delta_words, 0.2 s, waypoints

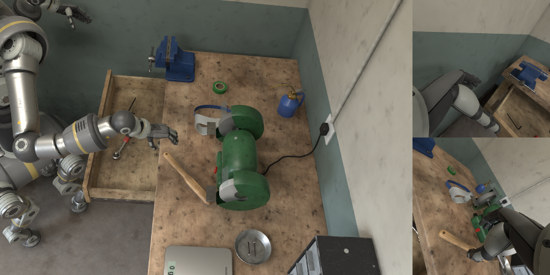R -31 1152 831, 24 97 -9, 86 -17 48, 54, tips 12 6 104, 18 73 105, 3 72 105, -10 73 102, -23 75 92. L -417 1169 1448, 63 59 -51, -50 -20 -84, 81, tips 13 10 103, 18 -89 104, 3 -89 105, -11 -90 102, -24 -88 86. Camera 1478, 8 80 60, 99 -10 0

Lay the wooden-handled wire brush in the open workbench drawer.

R right 13 near 15 tipnear 9 ccw 3 tipright 2 close 1t500500500i500500500m500500500r500501500l500500500 L right 0
